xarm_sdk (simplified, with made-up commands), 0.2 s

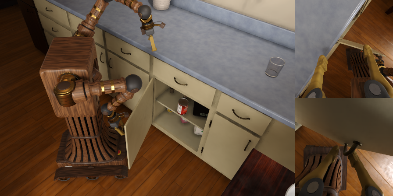R 273 -139 554, 40 -9 -91, -20 -98 0, 28. L 474 153 1015, 22 6 -97, 11 -99 -4, 100. Camera 373 -1069 1787, 4 70 -71, 100 -5 1
right.set_servo_cartesian([273.4, -139.3, 554.4, 179.7, -23.9, -11.6])
right.set_gripper_position(240)
left.set_servo_cartesian([474.0, 153.4, 1015.2, -177.9, -13.0, 6.0])
left.set_gripper_position(850)

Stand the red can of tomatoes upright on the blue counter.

right.set_servo_cartesian([253.0, -141.4, 547.6, 179.9, -17.5, -11.7])
left.set_servo_cartesian([500.6, 101.0, 979.8, -177.9, -23.0, 10.5])
